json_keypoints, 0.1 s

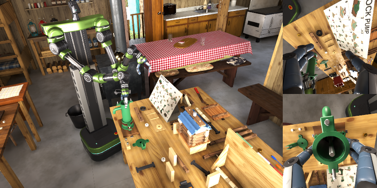R 700 26 260, -7 -11 -99, -94 34 3, 66, tips 0 -41 145, 12 42 147, -12 42 147. L 525 371 373, 28 0 -96, 70 69 20, 82, tips 0 50 145, 12 -49 146, -12 -49 147. Base. Camera 1888 -594 1190, -70 47 -54, 59 81 -7
{"right": {"points": [708.5, 39.1, 379.3, 740.3, 11.4, 258.9, 659.2, 40.6, 261.7], "thumb": [0.0, -41.4, 144.7], "index": [11.5, 41.9, 147.2], "middle": [-11.5, 42.0, 146.6]}, "left": {"points": [490.6, 371.2, 487.9, 560.0, 405.7, 383.1, 489.1, 335.5, 362.5], "thumb": [0.0, 50.0, 145.3], "index": [11.5, -48.8, 146.4], "middle": [-11.5, -49.2, 146.7]}, "base": [0.0, 0.0, 0.000]}

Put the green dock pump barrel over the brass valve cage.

{"right": {"points": [707.4, 40.8, 379.3, 732.3, 14.9, 259.4, 665.6, 38.9, 261.3], "thumb": [0.0, -14.1, 138.8], "index": [11.5, 16.9, 142.3], "middle": [-11.5, 19.0, 142.9]}, "left": {"points": [489.3, 370.9, 488.4, 559.1, 405.7, 383.9, 487.9, 335.3, 362.9], "thumb": [0.0, 50.2, 145.3], "index": [11.5, -49.0, 146.4], "middle": [-11.5, -49.6, 146.6]}}
